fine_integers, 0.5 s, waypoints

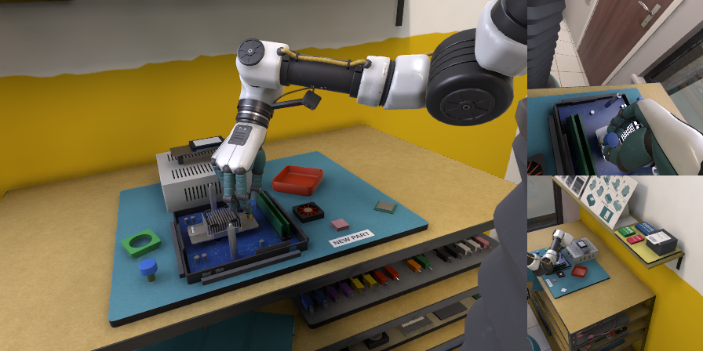R 418 -358 69, 1 -1 -100, 24 97 -1, 18, tips 16 30 124, 24 62 125, 7 62 125, -10 43 56, -22 42 51. Base. Camera 233 118 356, 28 -86 -42, -96 -27 -7
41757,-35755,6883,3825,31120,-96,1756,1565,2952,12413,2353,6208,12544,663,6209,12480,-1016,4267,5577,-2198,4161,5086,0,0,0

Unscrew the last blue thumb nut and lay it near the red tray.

41808,-35686,6900,-4558,31121,38,311,1622,4424,11981,2247,5533,12347,635,5601,12243,-1029,4289,5554,-2138,4119,5126,-12,-2,-1
